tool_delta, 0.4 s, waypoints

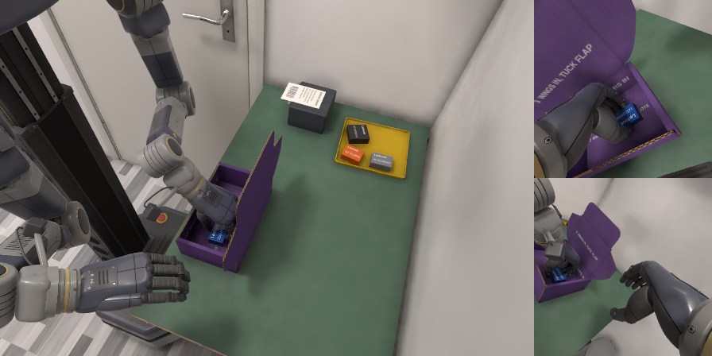R -160 595 213, 40 91 12, 87 -42 26, 54, tips 15 12 125, 21 81 125, 4 81 125, -13 82 122, -28 84 109. L -92 759 397, 0 100 0, -94 0 34, 31, tips 15 -22 124, 21 -69 125, 4 -69 125, -13 -68 122, -27 -64 110. Base. Camera 1605, 2 81 59, 100 -2 0

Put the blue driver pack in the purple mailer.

R500500500500500500499t500500500i500501500m500500500r500500500l500499500 L499499500500500500485t500489497i500507498m500503499r500502500l500500500 B499500500
